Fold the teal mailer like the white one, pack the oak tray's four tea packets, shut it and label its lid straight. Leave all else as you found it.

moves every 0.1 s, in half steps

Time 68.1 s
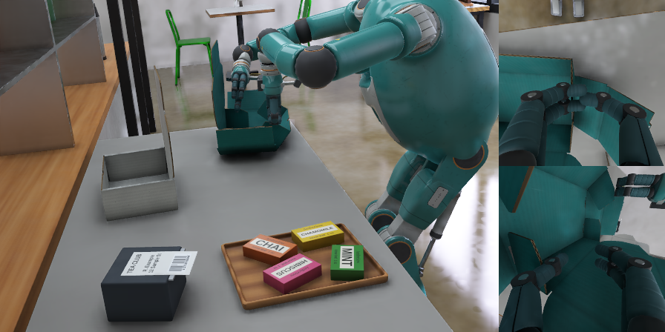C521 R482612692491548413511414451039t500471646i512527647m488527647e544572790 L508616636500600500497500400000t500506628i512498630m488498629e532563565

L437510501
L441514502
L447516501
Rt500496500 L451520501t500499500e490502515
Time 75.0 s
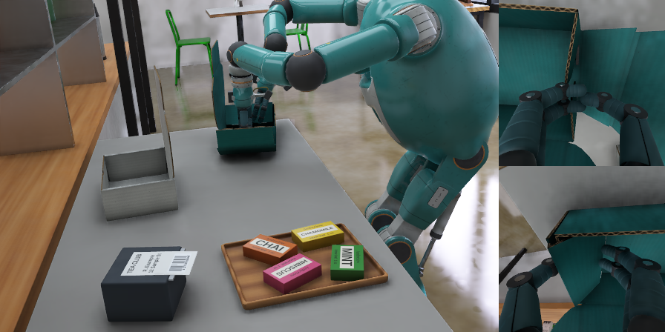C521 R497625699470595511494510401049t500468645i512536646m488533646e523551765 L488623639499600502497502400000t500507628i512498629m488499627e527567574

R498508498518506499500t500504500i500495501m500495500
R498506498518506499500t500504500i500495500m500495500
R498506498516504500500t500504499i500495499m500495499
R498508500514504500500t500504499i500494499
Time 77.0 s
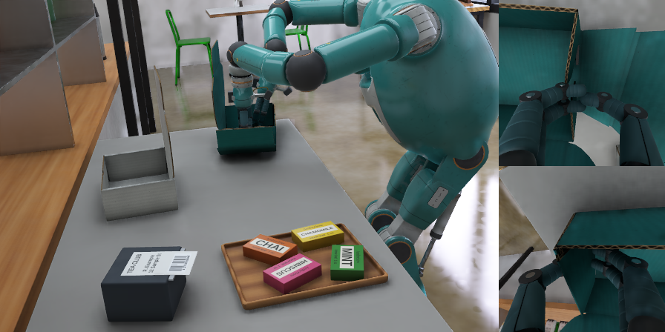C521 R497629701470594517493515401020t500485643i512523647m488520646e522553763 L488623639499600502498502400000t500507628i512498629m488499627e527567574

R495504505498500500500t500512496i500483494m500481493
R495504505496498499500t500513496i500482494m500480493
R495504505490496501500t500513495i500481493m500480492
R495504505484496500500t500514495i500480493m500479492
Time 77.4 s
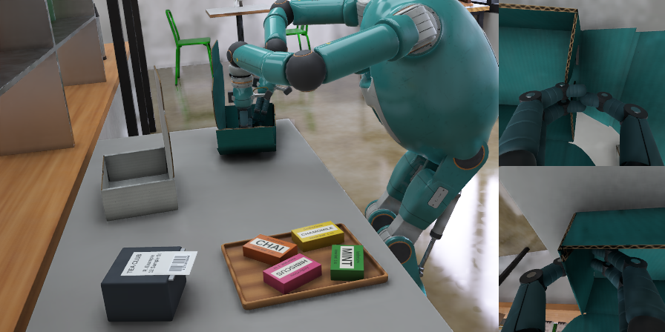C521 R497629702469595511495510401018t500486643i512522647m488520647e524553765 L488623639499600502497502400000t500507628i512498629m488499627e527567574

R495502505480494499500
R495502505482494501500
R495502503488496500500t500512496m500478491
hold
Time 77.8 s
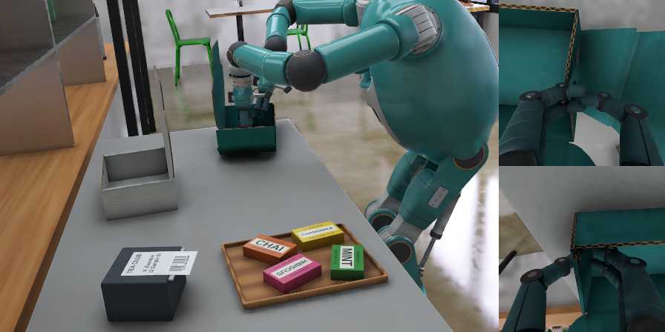C521 R497629702469595500498500400016t500487642i512522647m488519647e527553773 L488623640499600502497502400000t500507628i512498629m488499627e527567574

hold
R496502501490498501500
R495504503482496501500
R495504503480494501500
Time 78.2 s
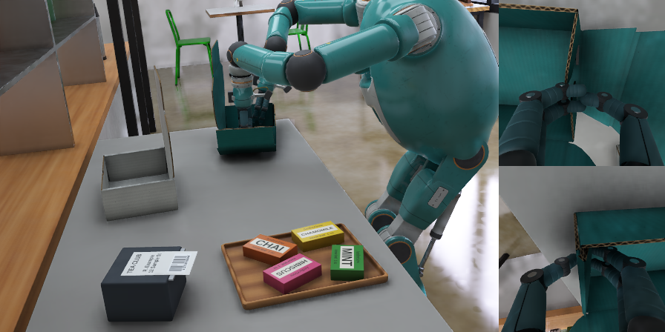C521 R497629702469595492500492400015t500488642i512521647m488519647e530554776 L488623640499600502497502400000t500507628i512498629m488499627e527567574

R495502503480494501500t500510497i500481492m500478490e525498534
R496502501480494501500
R496502501480492501500
R496502501480492501500t500508498m500478489
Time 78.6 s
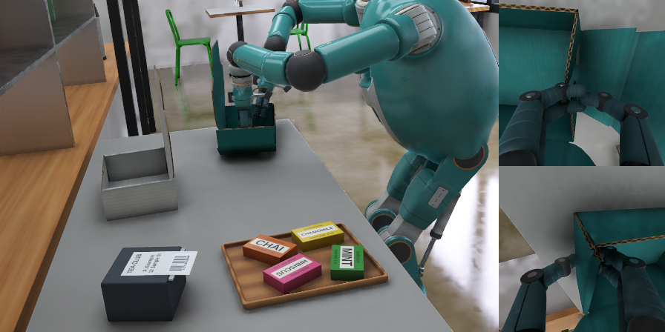C521 R497629703469593478505478403013t500489641i512520647m488518647e535554783 L488623640499600502497502400000t500507628i512498629m488499627e527567574

R496502501480494499500
R496502499486496500500
Rt500506500i500481492m500478489
hold
hold
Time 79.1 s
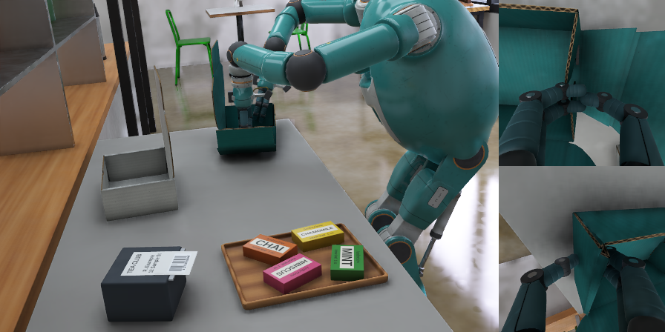C521 R497629703470591471507472404013t500489641i512520647m488518647e538554787 L488623639499600502497501400000t500507628i512498629m488499627e527567574

R496502501490496501500
R496504501482494499500
R495504503478494501500
R498504502476492501500
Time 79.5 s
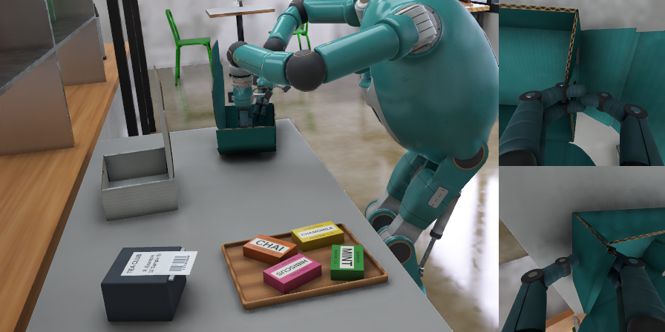C521 R497629703471588462510463408012t500489641i512519647m488518647e542555790 L488623640499600502497501400000t500507628i512498629m488499627e527567574

R498504502476492501500t500504500i500481491m500478488
R498502502478494501500
R498500500486496500500
Rt500503502m500477488
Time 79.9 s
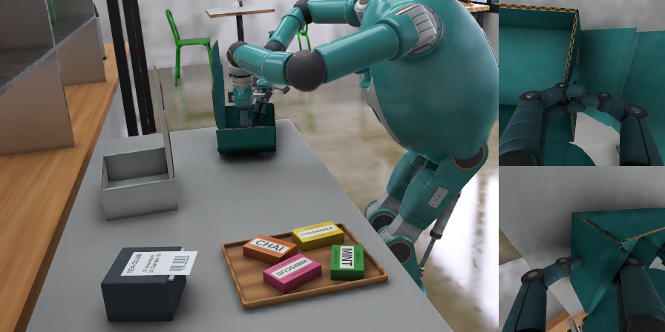C521 R497630703472582450514451414011t500491640i512520647m488518647e546556794 L488623640499600502497502400000t500507628i512498629m488499627e527567574

hold
hold
Rm500476487
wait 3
R498500498486496500500
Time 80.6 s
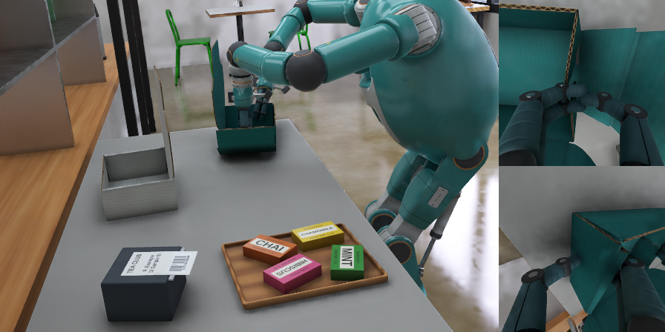C521 R497630703472582450514452414011t500491640i512520647m488518647e546555794 L488623639499600502497501400000t500507628i512498629m488499627e527567574

R498502500476492501500
R498502502474492500500t500499503i500485493m500481490
R498500502476492501500t500500503i500483492m500479489
R498500500482494501500t500498503i500484492m500481490
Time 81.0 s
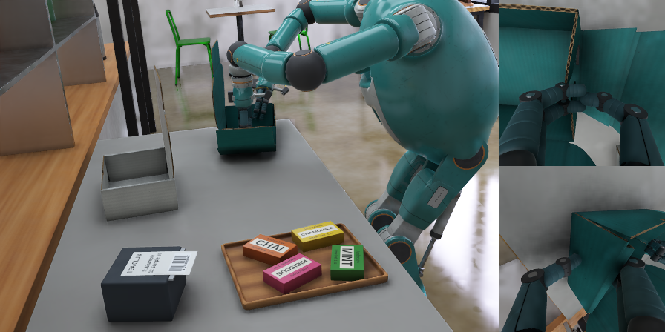C521 R497630703475574438518440422012t500490640i512521648m488519648e549556797 L488623639499600502497502400000t500507628i512498629m488499627e527567574

Rt500499503i500483492m500480490
Rt500501502i500481491m500478488
Rt500503502i500480490m500477487
R500500498t500503501i500484493m500483492
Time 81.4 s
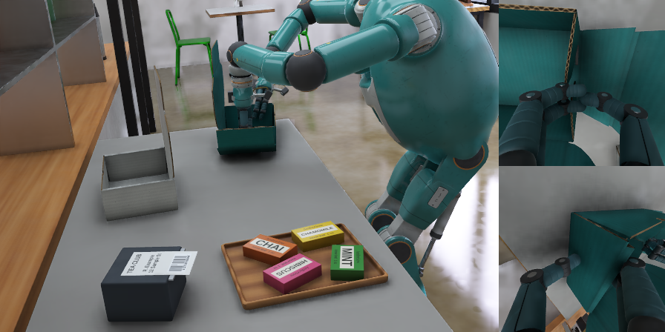C521 R497630703475573437518439423013t500490640i512521647m488519648e550556797 L488623639499600502498502400000t500507628i512498629m488499627e527567574

Rt500501500i500495498m500494497
Rt500499500i500501500m500501500
Rt500498501i500502500m500502500
Rt500496501i500502500m500503500
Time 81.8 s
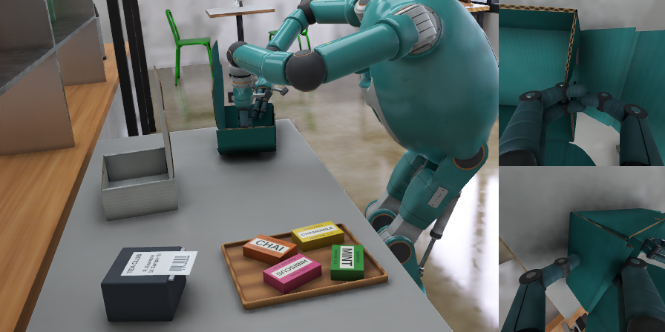C521 R497629703475572435519438424017t500489640i512524648m488522648e550557797 L488623640499600502497501400000t500507628i512498629m488499627e527567574

hold
Ri500500499m500500499
Rt500498501
R500504498502500498500t500498501
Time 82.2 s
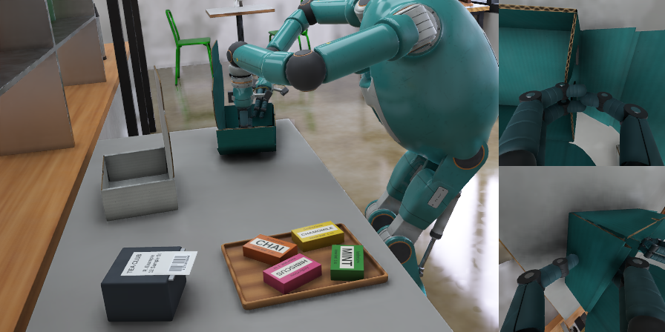C521 R497629703475571434519437425022t500487640i512527648m488524648e550557797 L488623639499600502497502400000t500507628i512498629m488499627e527567574

R501504496514504498500
R501502492529508498500t500498501i500498499
R499500490535512499500t500498501m500498499
R497500490536512499500i500498499e458488466
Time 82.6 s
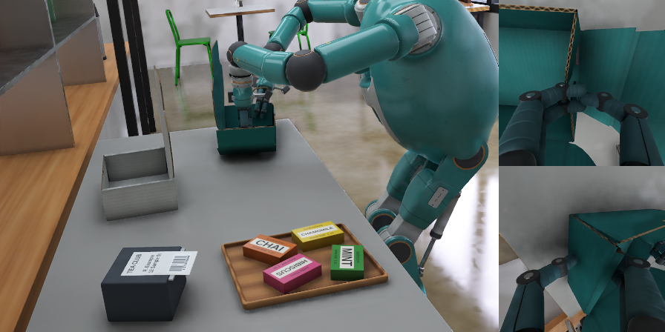C521 R497629703473581448514450414023t500485641i512526647m488524647e546555794 L488623640499600502497501400000t500507628i512498629m488499627e527567574

R495500489537512497500e453490459
R495502489537512497500i500498500e450490453
R495500489536512499500t500501500e449494444
R496500487536512499500t500502499e448494438
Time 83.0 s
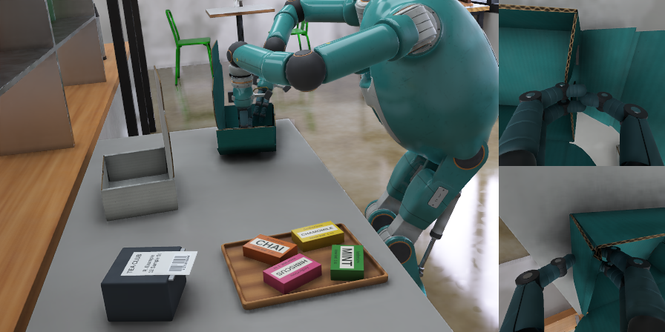C521 R497629702470592475506475403024t500483642i512525647m488523647e536553784 L488623640499600501498501400000t500507628i512498629m488499627e527567574

R496500487536512499500t500503499
R496500487537512497500m500500501
R496500487537512497500t500505498
R496500487536510499500t500507498i500499501
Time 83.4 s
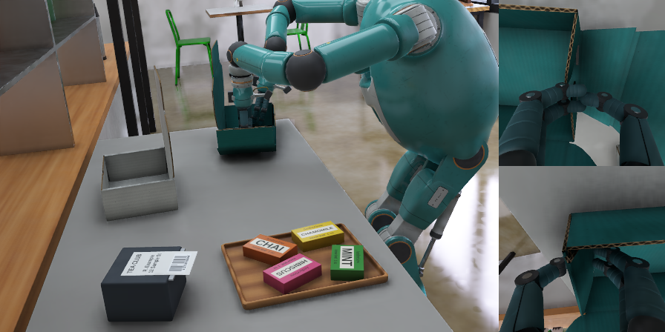C521 R496629701469595503496502400026t500481642i512524647m488523648e526551770 L488623640499600501497501400000t500507628i512498629m488499627e527567574

R496502485536510499500t500508497
R496500485535510499500t500496503i500499500m500497499
R497498492518506499500t500503500i500493498m500491497
R498498502502500498500t500513496i500487496m500485495
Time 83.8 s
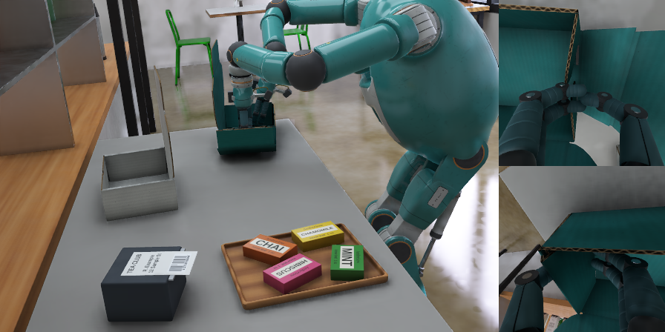C521 R496629700470592525490523403027t500477645i512523647m488520647e520551756 L488623639499600502497502400000t500507628i512498629m488499627e527567574

R499502508494498499500t500522491i500485495m500483494
R499504508494498499500
R499504504496498499500t500518492i500487495m500483494
R500502502496498499500t500516493i500486495
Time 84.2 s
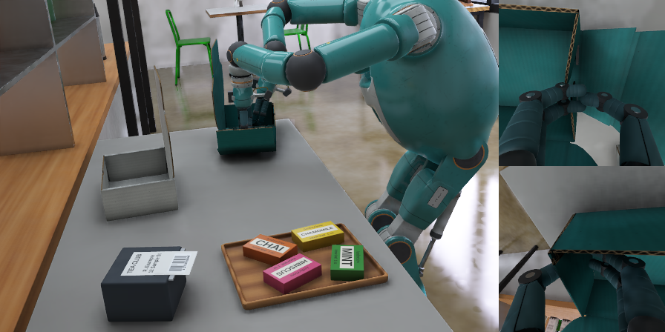C521 R496629701470593521491520402016t500485642i512519646m488517646e521551760 L488623640499600502497501400000t500507628i512498629m488499627e527567574

R500502502496500499500m500482493
R500502502496500499500i500486495
Rt500515494m500482493
R500500502496498499500
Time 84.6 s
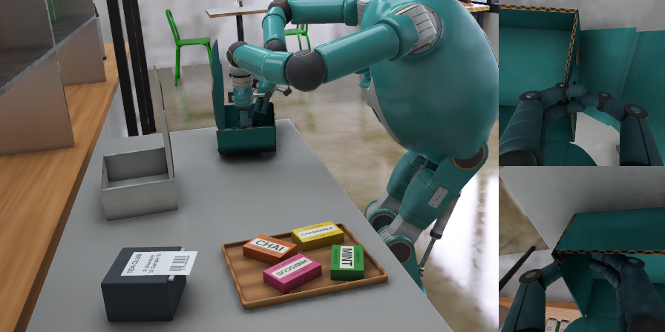C521 R496629702470593519492517402014t500486642i512518646m488517646e522551761 L488623639499600502497502400000t500507628i512498629m488499627e527567574

hold
hold
R498502500496500497500i500484494m500480492
R498500502494500499500
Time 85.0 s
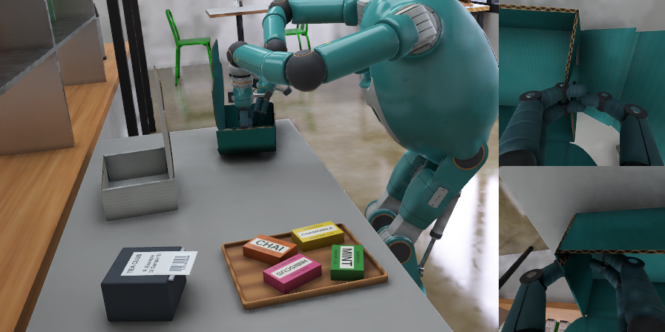C521 R496629702470594516493514401014t500486642i512518646m488517647e523551763 L488623639499600502497502400000t500507628i512498629m488499627e527567574

R500500502490498501500
R500500502486494500500
R499502504482494499500
R500500502480494501500
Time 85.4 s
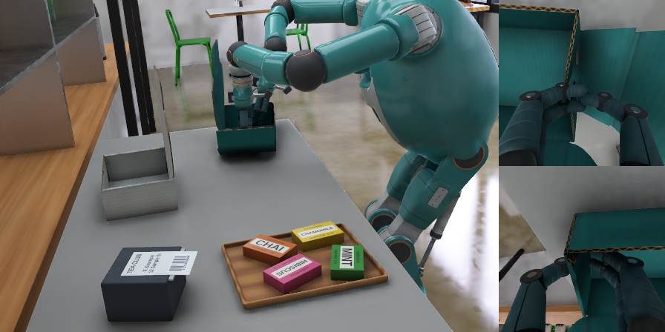C521 R496629702469595506496505400013t500487642i512518646m488517647e526552769 L488623639499600502497502400000t500507628i512498629m488499627e527567574

R500500502480494501500
R500500502480492499500e523496538
R500500502480492499500
R500500500480494501500i500484494m500479491
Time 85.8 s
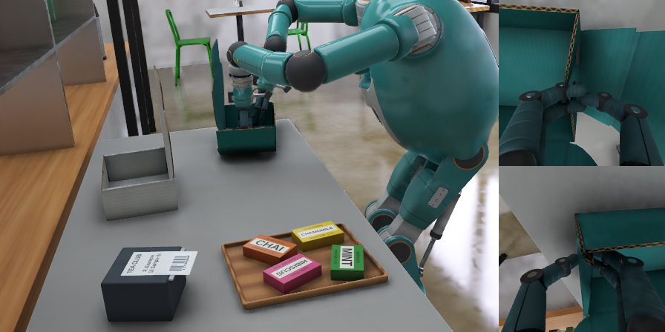C521 R497629703469595491501490400011t500489641i512518647m488517647e531551778 L488623639499600502497502400000t500507628i512498629m488499627e527567574

R500500500480494501500
R500500500480492501500
R500500500478492499500
R500500500480494499500
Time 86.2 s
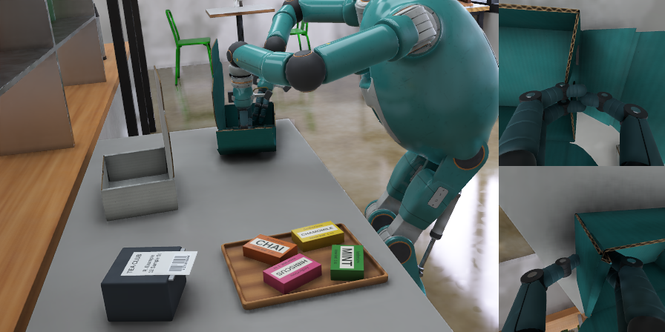C521 R497629703470592476506477403009t500491640i512518647m488516648e536552785 L488623639499600502497502400000t500507628i512498629m488499627e527567574

R498500500486496500500t500509498i500483493m500479490
hold
hold
hold
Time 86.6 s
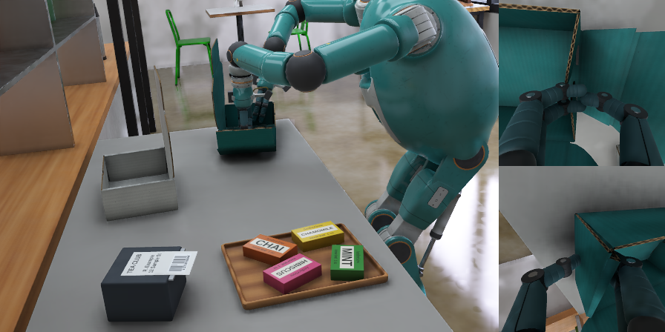C521 R497629703470591470507471404008t500491640i512517647m488516648e538553787 L488623639499600502497502400000t500507628i512498629m488499627e527567574

R498500498490498501500t500507499i500483492m500478489
R500502500482494501500
R500502500478492501500
R498502500478492501500
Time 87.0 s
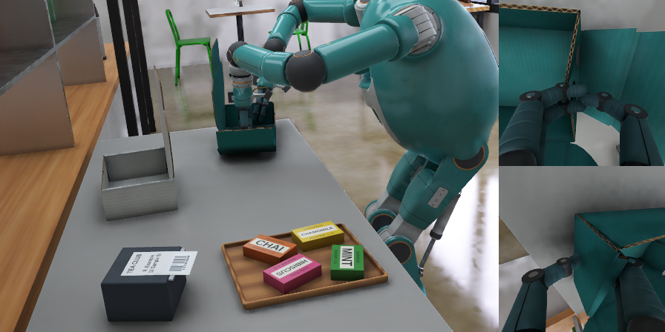C521 R497629703471587461510462408007t500492639i512517647m488516648e542554790 L488623639499600502497502400000t500507628i512498629m488499627e527567574

R500500500478492501500
R500500500478494501500t500504501i500482492m500477489
R500500500478494501500
R498498502478492501500
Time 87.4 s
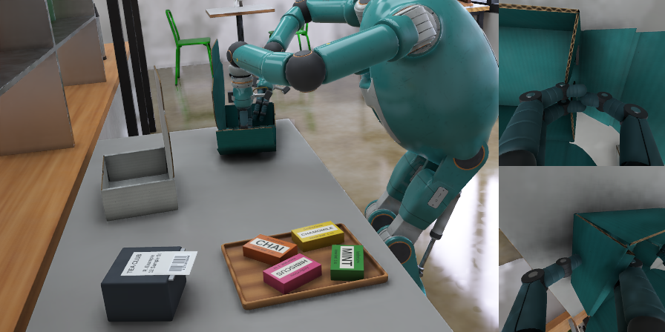C521 R497630703473581449514451414008t500491639i512517647m488516648e546555794 L488623639499600502497502400000t500507628i512498629m488499627e527567574

R498496500484494502500
R498496500
hold
hold
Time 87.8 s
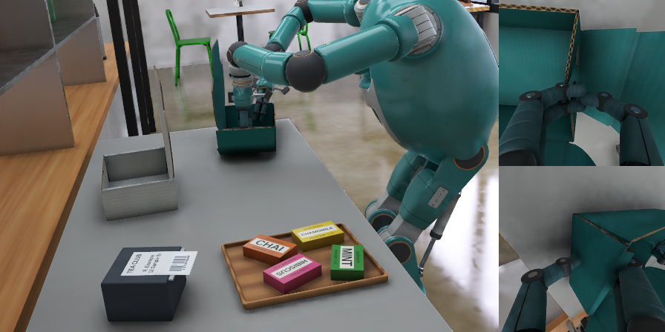C521 R497630703473579445515447416008t500491640i512517647m488515648e547555795 L488623639499600502497502400000t500507628i512498629m488499627e527567574

L503488492508500497500
L503450494521500497500
L498428514527500498500
R504500501494498501500 L497438534529500498500
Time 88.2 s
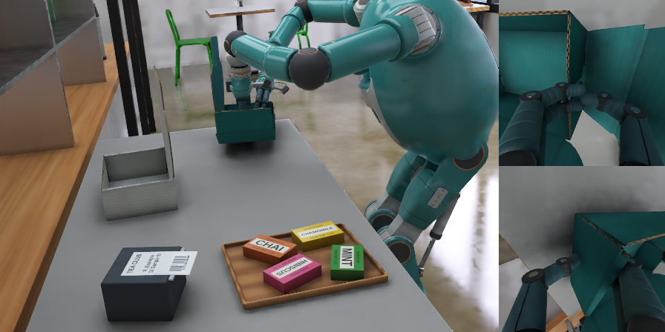C521 R497629703473578444516446418007t500491641i512516647m488514648e547554795 L488613641500599517498517401000t500507628i512497630m488497630e529564569

L491464561529500498500e494500511
R500502500500500500500 L488486581528500500500
R501502494512504498500 L487496593530500500500t500499500
R501502492527508498500 L487498593531500498500
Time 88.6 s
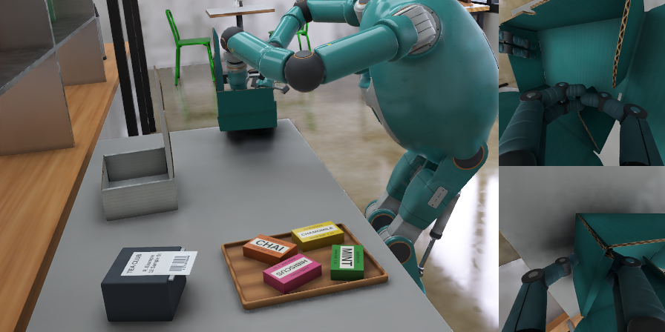C521 R497630703473582449513451414008t500488642i512515646m488512647e547554795 L486609659501593538498538407000t500507629i512497630m488497630e527567574

R501500492535512499500t500510497i500486493m500482489 L487496593531500498500
R499500494536512501500 L487496591528500500500
R499500496536512499500e452490453 L487498593528500500500
R501502496536512499500 L487498593530500500500
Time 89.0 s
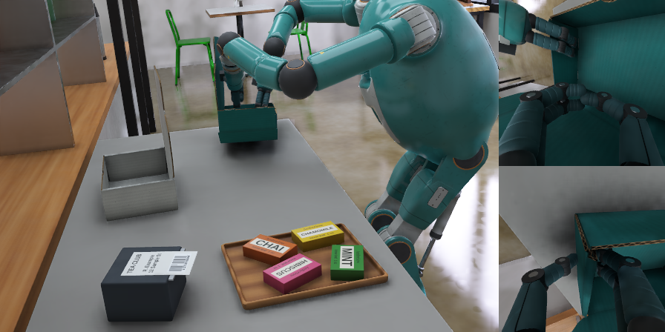C521 R497630702470592475505476403008t500488643i512514645m488512646e537553786 L483608680502582556498557418000t500507629i512497630m488497630e523574585

R501502496536512499500t500512495i500489495 L487498591530500500500e494530546
R501502494533512499500 L487496591530500500500e495526550
R501502496520508499500 L487498591530500500500
L487502589528500500500
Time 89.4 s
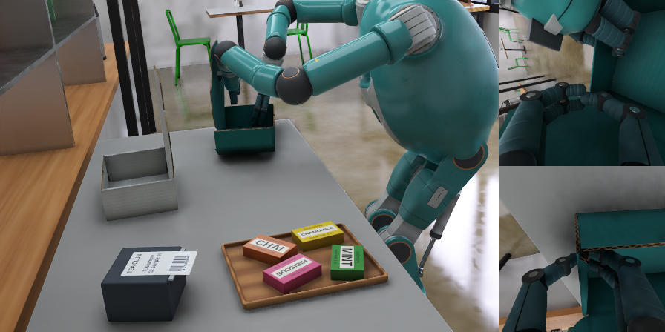C521 R497630702469595496498495400008t500488643i512513645m488512646e529552775 L480606700503568573498574432000t500507629i512497630m488497630e522580596

R500502502 L492510574520498501500
L496520558512498502500
L498530542
L500532530502500500500
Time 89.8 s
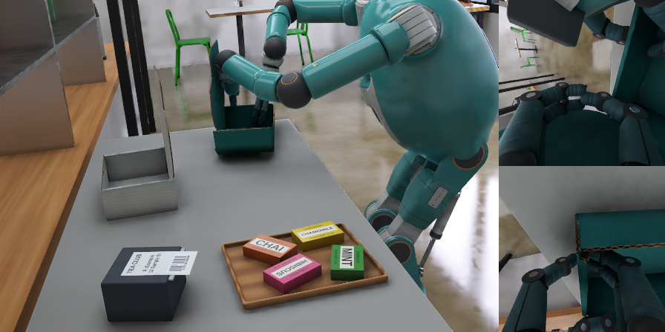C521 R496630702470595496498495400007t500488643i512513645m488512646e529552774 L479611712502562579498579438000t500507629i512497630m488497630e522585606

L502528516
L501524504
L500532498
Rt500513494i500491497m500484492 L501538496
